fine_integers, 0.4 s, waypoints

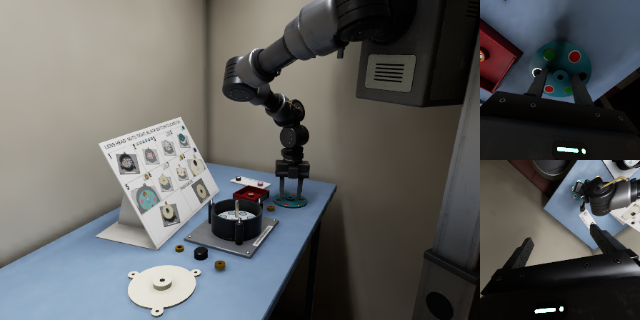R 456 -22 488, 0 0 -100, 0 100 0, 110. L 419 120 21, 0 0 -100, -53 -85 0, 47. Base. Camera -455 808 479, 84 -47 -29, -48 -88 2
45618,-2183,48801,10,-31414,0,11000,41899,11972,2110,-30197,8618,-24,4659,0,0,0

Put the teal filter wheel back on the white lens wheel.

45640,-2179,48798,22,-31417,-7,11000,41923,11963,2076,-30203,8615,-29,0,12,1,0
